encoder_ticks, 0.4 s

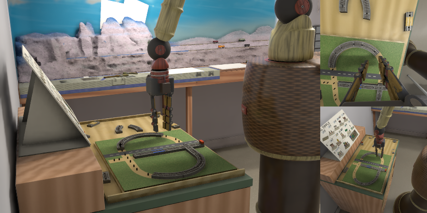R joints -6 24 45 91 2 20 -112, 525 55 73, 0 1 -100, -90 -43 0, 33. Torso joints 410. Base. Camera 595 1295 468, -5 -97 -25, -100 6 -3
1983,2316,2564,3086,2074,2272,778,33,410,0,0,2048

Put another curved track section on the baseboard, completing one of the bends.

2090,2373,2529,3011,2055,2325,643,33,410,0,0,2048
